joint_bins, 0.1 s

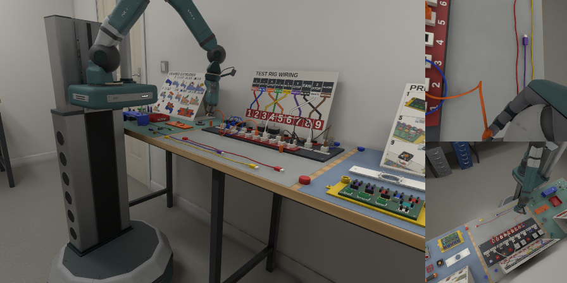R joints -43 27 117 45 92, 339 305 113, -48 38 -79, 46 -66 -59, 0, tips 15 37 125, 15 60 126, 6 44 63. Torso joints 641. Base. Camera 1022 -576 297, -58 77 -27, 79 61 3

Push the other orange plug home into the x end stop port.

130 125 130 115 122 0 128 128 128 128 128 128 128 128 128 128 128 128 128
